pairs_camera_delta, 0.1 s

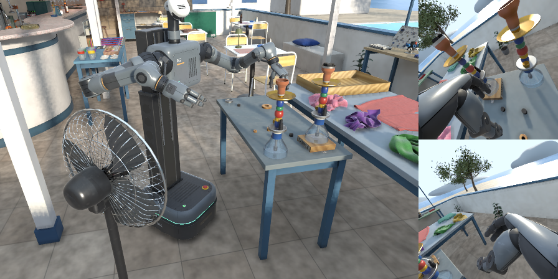R -44 -159 1160, 71 32 63, 51 39 -77, 46, tips 17 15 123, 26 78 125, 6 78 124, -13 40 67. L 391 -296 1680, -2 89 46, -70 -34 63, 71, tips 17 -3 123, 28 -90 125, 6 -91 124, -13 -40 66. Base. Camera 1492, -1 -89 -45

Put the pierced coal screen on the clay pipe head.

R: position x=+0 y=+0 z=+0 rotation rx=+0.0 ry=+0.0 rz=+0.1 grip=+1 thumb thumb_x=+0 thumb_y=-1 thumb_z=+0 index index_x=+0 index_y=+1 index_z=-1 middle middle_x=+0 middle_y=+0 middle_z=+0 ring ring_x=+0 ring_y=+0 ring_z=+0 | L: position x=-9 y=+10 z=+52 rotation rx=+0.0 ry=+1.3 rz=+0.7 grip=+1 thumb thumb_x=+0 thumb_y=+1 thumb_z=+0 index index_x=+0 index_y=+0 index_z=+0 middle middle_x=+0 middle_y=-1 middle_z=+0 ring ring_x=+0 ring_y=+0 ring_z=-1 | base forward=+0 left=+0 turn_left=+0.0
